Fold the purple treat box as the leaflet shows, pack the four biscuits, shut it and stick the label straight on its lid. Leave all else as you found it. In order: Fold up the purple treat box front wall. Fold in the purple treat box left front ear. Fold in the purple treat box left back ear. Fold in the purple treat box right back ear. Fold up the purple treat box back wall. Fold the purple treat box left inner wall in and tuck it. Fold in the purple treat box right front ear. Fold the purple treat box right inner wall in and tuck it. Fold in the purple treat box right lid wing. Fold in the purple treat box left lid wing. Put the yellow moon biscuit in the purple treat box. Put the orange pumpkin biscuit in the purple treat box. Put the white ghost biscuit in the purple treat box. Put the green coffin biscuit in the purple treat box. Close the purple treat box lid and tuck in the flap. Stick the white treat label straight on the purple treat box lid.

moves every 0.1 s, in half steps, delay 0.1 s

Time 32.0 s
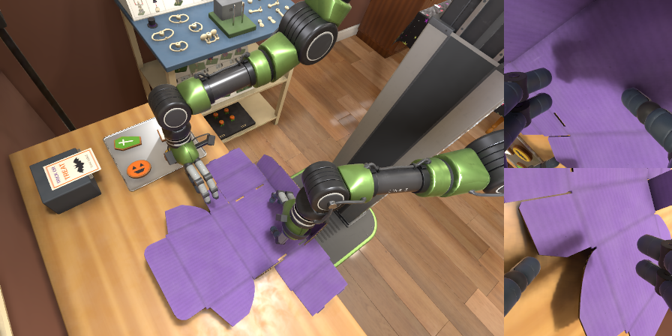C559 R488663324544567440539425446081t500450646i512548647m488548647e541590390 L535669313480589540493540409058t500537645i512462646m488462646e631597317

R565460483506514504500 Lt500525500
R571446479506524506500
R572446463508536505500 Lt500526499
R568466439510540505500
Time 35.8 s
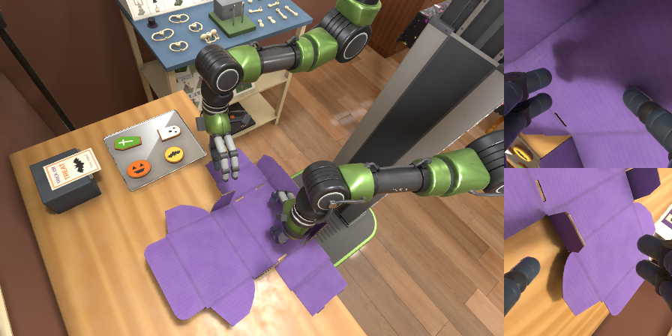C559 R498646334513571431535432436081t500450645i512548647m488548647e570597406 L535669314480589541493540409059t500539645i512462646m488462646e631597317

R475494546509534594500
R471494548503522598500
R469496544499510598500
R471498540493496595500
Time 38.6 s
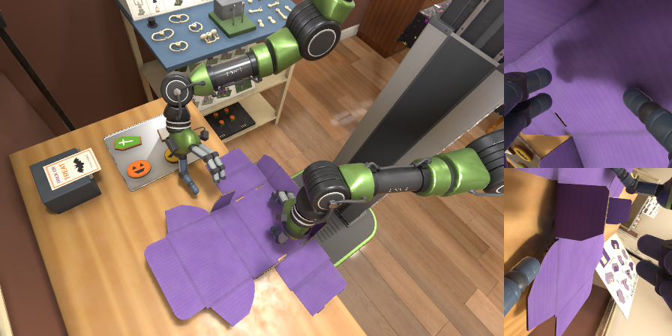C559 R488656329553541426561421501081t500450645i512548647m488548647e546593399 L535669314480589540493540409059t500539645i512462646m488462646e631597317

R533542456
R540540447
R544532445
R544518447
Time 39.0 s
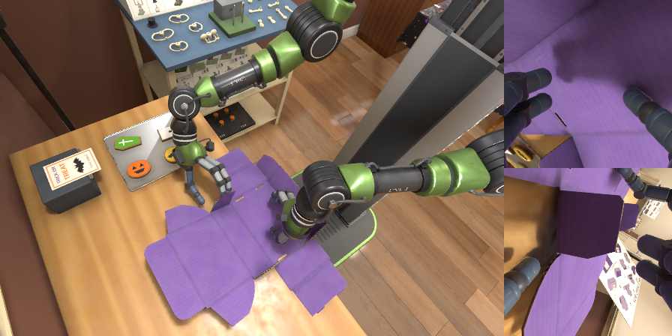C559 R493662322553541426561421501081t500450645i512548647m488548647e547593397 L535669314480589540493540409059t500539645i512462646m488462646e631597317

R545508455500500502500
R544498473497496510500
R544494493493490521500
R541492513484482535500 Lt500527498
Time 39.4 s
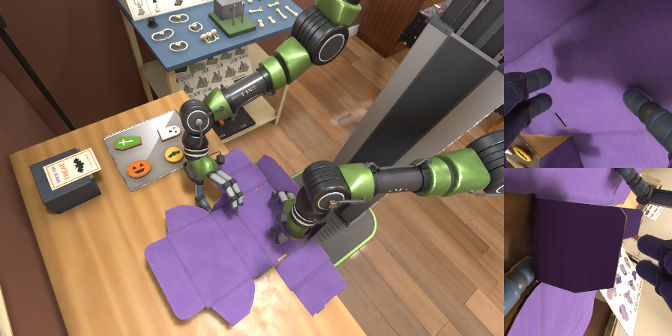C559 R501664315553541426563422501081t500450645i512548647m488548647e551594396 L535669314480589541493540409059t500539645i512462646m488462646e631597317

R538492523477474548500
R534494530472468556500
R530500534468464560500
R529504536468462560500
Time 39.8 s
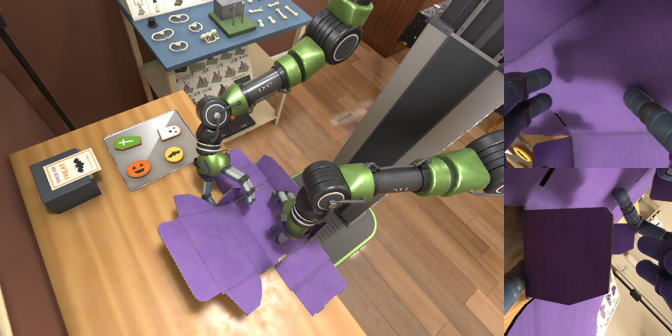C559 R507662318552546428578440518083t500449645i512548647m488548647e562596402 L535669314480589541493540409059t500539645i512462646m488462646e631597317

R527510536470464560500t500502501 Lt500527499
R524514532476474560500t500503501
R522516525482488557500
R521518515488504553500t500505500
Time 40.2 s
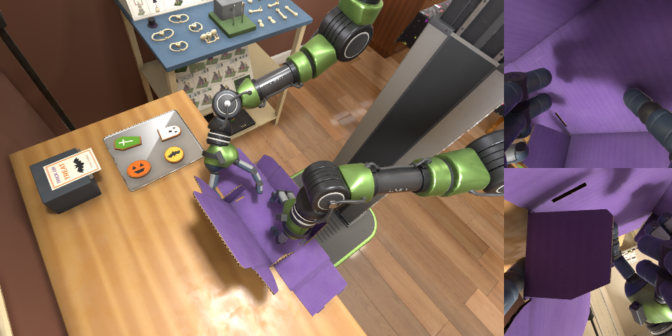C559 R512663324549552430587475543084t500447646i512548647m488548647e570597407 L535669314480589541493540409059t500539645i512462646m488462646e631597317

R519520507491514549500
R514520503487516543500t500506500
R510522501483510537500
R506524502476506532500
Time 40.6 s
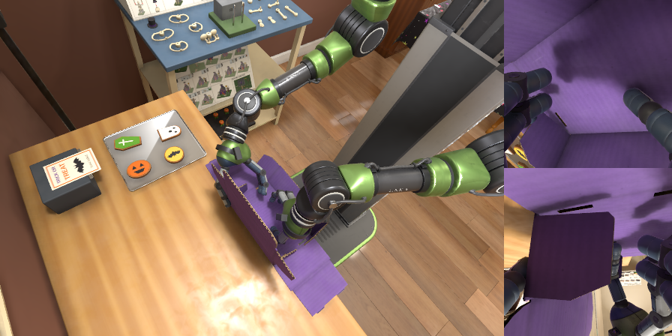C559 R514666326530559425591504540083t500449645i512548647m488548647e581597413 L535669314480589541493540409059t500539645i512462646m488462646e631597317

R502524502476502530500t500505500
R500520502480500526500 Lt500526499
R498516500483500519500t500505500
R498518500
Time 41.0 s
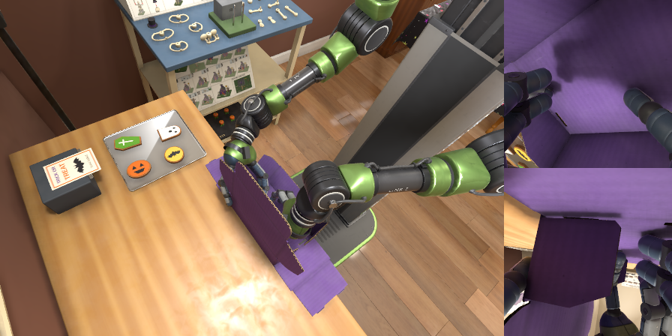C559 R515668326519553417590525537082t500450645i512549646m488548647e583597414 L535669314480589541493540409060t500539645i512462646m488462646e631597317

R496518500497502510500
hold
hold
Ri500499502
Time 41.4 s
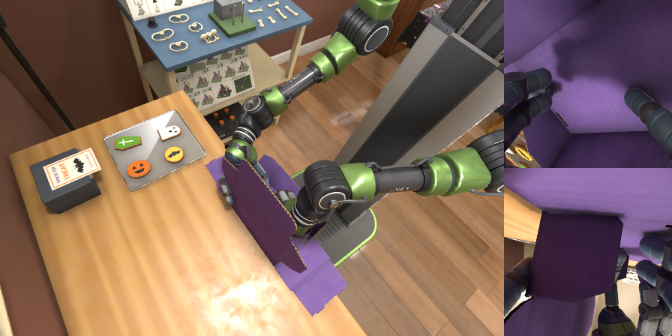C559 R515668326518550415589528535081t500451645i512550645m488548647e582597414 L535669314479589541493540409060t500540646i512462646m488462646e631597317

Rt500503500 Lt500525499
L502520496t500502501i500505500m500505500
Ri500498503 L504510494t500497500
L505490490508496495500t500495500i500505500m500505500
Rt500502501 L507458485512490495500t500495500i500505500m500505500
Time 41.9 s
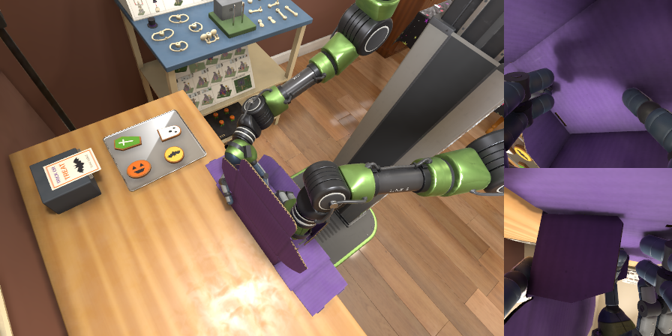C559 R515668326518550415589528535081t500451645i512550646m488548647e583597414 L535669313480589541493540409055t500537645i512465646m488465646e631597317

L510422473516480495500t500495500i500505500m500505500
R502520500 L517394461520468495500t500499500i500501500m500501500
Rt500502500i500495502 L536394443526458494500t500492498i500506499m500506499
Rt500501500i500497502 L557410426534452496500t500498500i500501500m500501500
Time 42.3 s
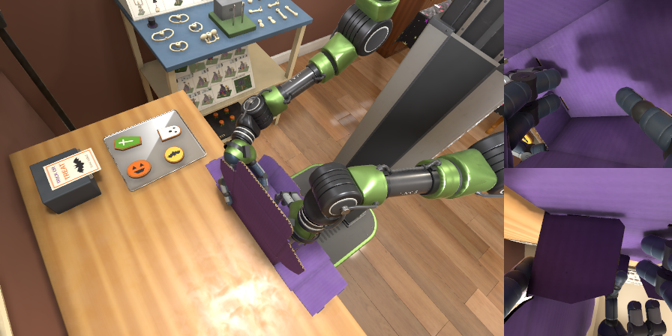C559 R514668326518550416590527535082t500450646i512551646m488548647e583597414 L537659310478587545502547412045t500532645i512470647m488470647e633598317

Rt500504500i500495501m500496500 L580436408542450499500t500493499i500506499m500506499
Rt500509500i500492501m500493500 L601460397546448501500t500502501i500499501m500499501
Rt500511500i500491501m500492500 L613482396548448505500
Rt500508500i500493501m500496500 L615504404549450507500
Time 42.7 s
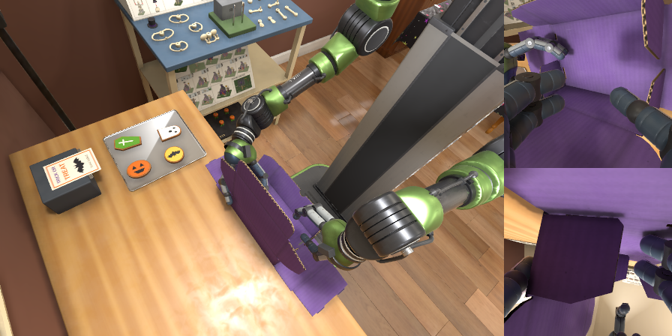C559 R515668326518550416590527535080t500451646i512550646m488546647e583597414 L548646296464576554526564428036t500527645i512473646m488473646e639597319

Ri500492501m500498500 L611534426543454511500i500499500m500499500
Rt500504500i500493501m500501500 L605570454537458515500
Rt500503500i500494501m500502500 L599602483531462520500
Rt500502500i500495502 L594622499528464524500
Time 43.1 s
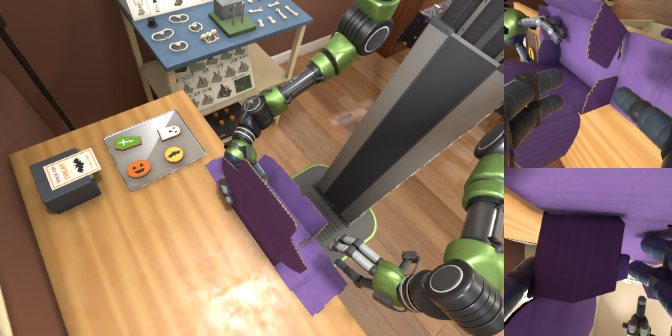C559 R515668326518550415590527535076t500453646i512551645m488542647e583597414 L567648283444558560538581456041t500530646i512471647m488471647e642597326

Rt500501500m500502500 L584632504524468526500
Ri500496502m500502500 L570638501522474525500
Rt500501500m500502500 L549638490518482523500
Ri500497501 L529632482515490519500
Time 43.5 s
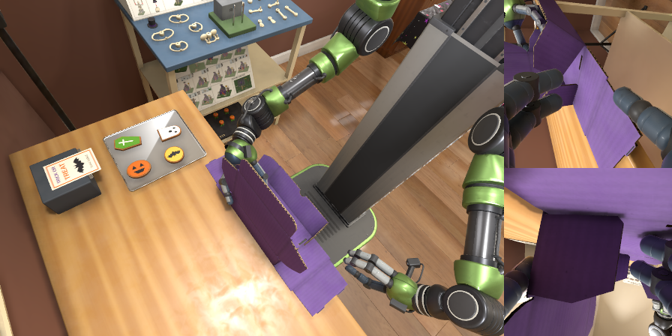C559 R515668326518550415590528535079t500451646i512550645m488544647e583597414 L581669283426538555531592477042t500530646i512471647m488471647e640596331

L508616473511496515500
Rm500501500 L486590469507498510500
L471562466504500506500
R498518500 L466536472
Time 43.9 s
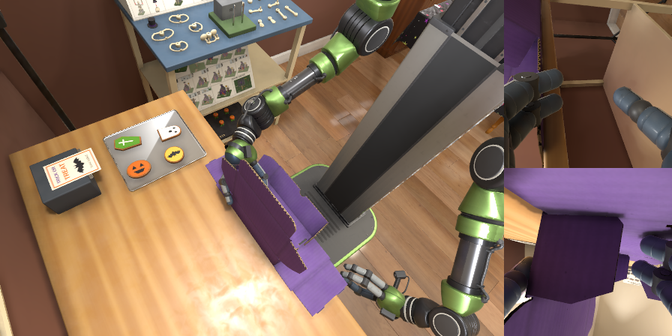C559 R515668326518550415590528535080t500450646i512550645m488545647e583597414 L584688279420525555520597486042t500530646i512471647m488471647e635597312

Ri500497502 L470520478
hold
L490504495
hold
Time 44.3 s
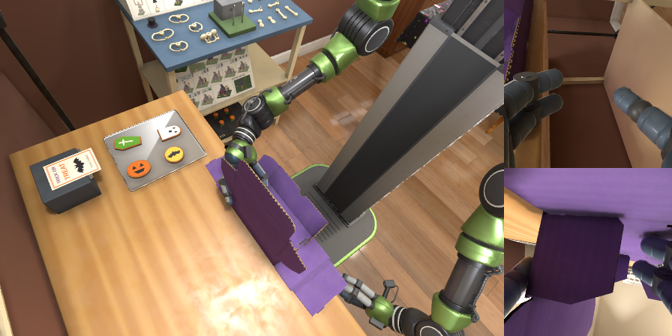C559 R515668326518550415590528535080t500450646i512551645m488545647e583597414 L579693275420523555519597487042t500530646i512471647m488471647e632596299

hold
hold
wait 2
L496502498
L496504498
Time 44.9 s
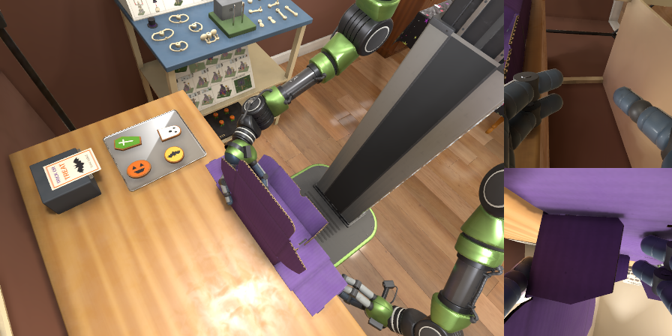C559 R515668326518550415590528535080t500450646i512551645m488545647e583597414 L579693275420524555519597486042t500530646i512471647m488471647e632596299

hold
L498502500
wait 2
L496486500t500502500i500498500m500498500
L494470502t500511500i500489500m500489500
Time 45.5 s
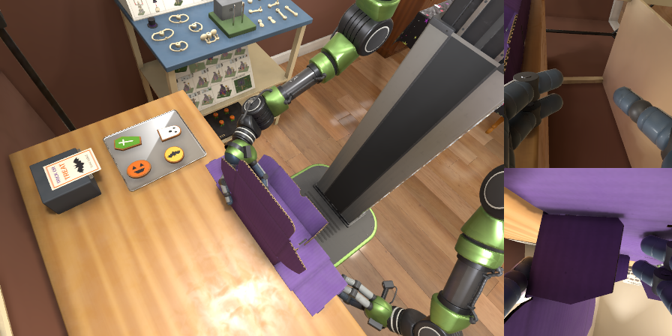C559 R515668326518550415590528535080t500450646i512551645m488545647e583597414 L579693275420524555519597486042t500530646i512471647m488471647e631595299

L491446509502500502500t500515500i500485500m500485500
L485424515502502504500
L477412522504504506500m500490500
L470410528506508506500m500493500
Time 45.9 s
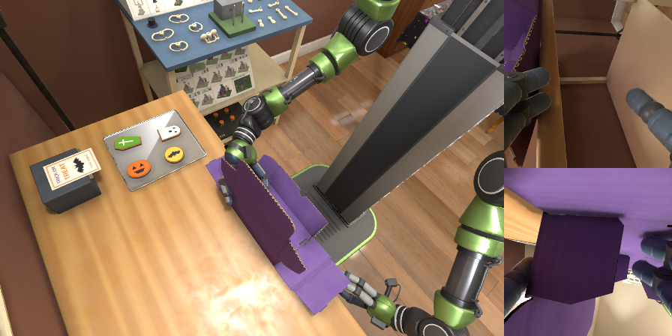C559 R515668326518550415590527535080t500450646i512551645m488545647e583597414 L578686276420523555519597487067t500543646i512459647m488459647e633597308

L466422534514508503500m500494499
L467434538526504496500
L475452542539494485500i500498500m500501500
L485464545550484472500i500497500
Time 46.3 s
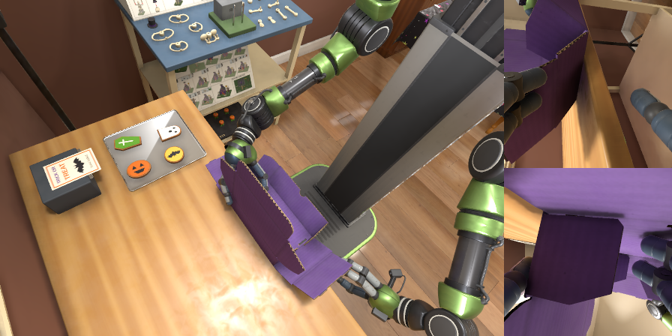C559 R515668326518550415590527535081t500450646i512551645m488545647e583597414 L573672281422519559518598492072t500545646i512458647m488453646e636597318

L492472551556478464500i500496500m500503500
L492474555561478460500m500502500
L488474557561480462500i500496500
L484474557562482466500i500496500
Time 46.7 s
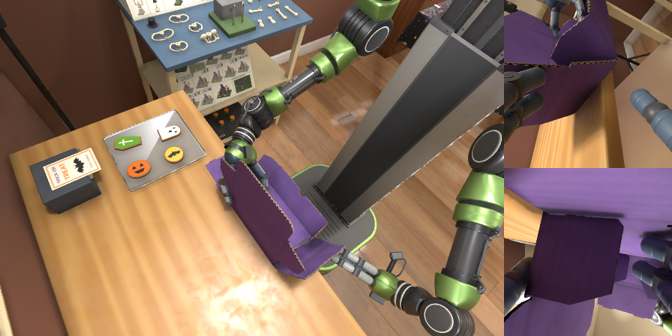C559 R515668326518550415590527535081t500450646i512551645m488545647e583597414 L572666289419516556534591524072t500545646i512457647m488455646e638597322

L478478556557480478500
L472482552548478493500i500497500
L471490544534478504500
L474496532521482511500i500499500
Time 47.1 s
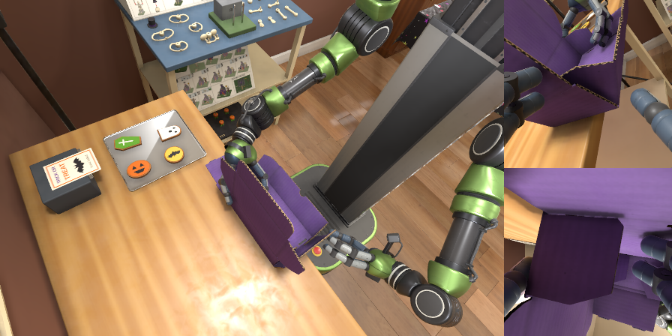C559 R515668326518550415590527535081t500450646i512551645m488545647e583597414 L568662298414511551542572556073t500545646i512454646m488455647e640597326

L483498517511488509500
L491500509i500501500
hold
L496502500i500502500
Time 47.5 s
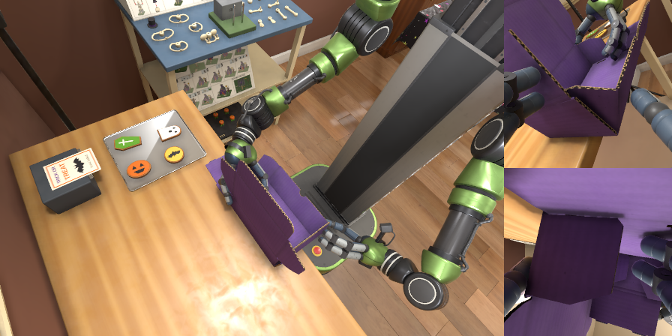C559 R515668326518550415590528535081t500450646i512550645m488545647e583597414 L565661302410502544534568566074t500545646i512453646m488456647e641597328

hold
Li500503500
L492498497502498498500t500492500i500509500m500508500
L483494493510496493500t500488500i500512500m500512500
L479492493512494493500i500512500m500511500
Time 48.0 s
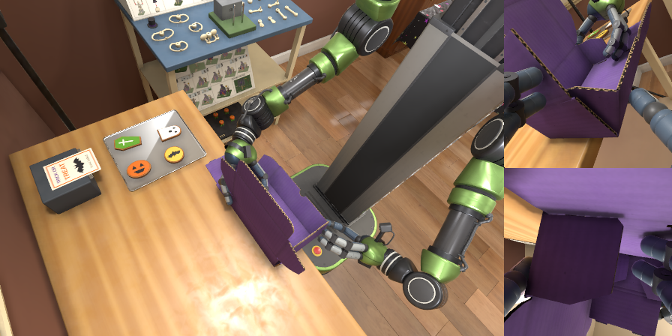C559 R515668326518550415590528535081t500450646i512550645m488545647e583597414 L565661302410502543533567566066t500542646i512457646m488459647e641597328

L481494493508492497500t500497500i500503500m500502500
L486496497502492502500t500498499i500501500m500500499
L490496497498492504500t500493499i500504500m500504500
L490496499494490506500
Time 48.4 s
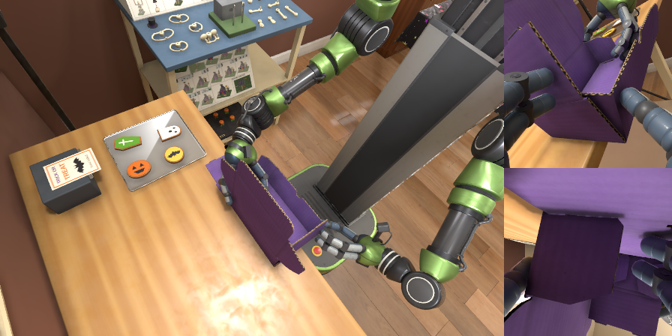C559 R515668326518550415590528535081t500450646i512550645m488545647e583597414 L562660301408501540531564570054t500536645i512464646m488465646e641597327

L490496499493490509500
L490498497493490509500t500495499i500505499m500504499
L488498495494492506500t500495499m500504499
L488498495494496498500i500504500
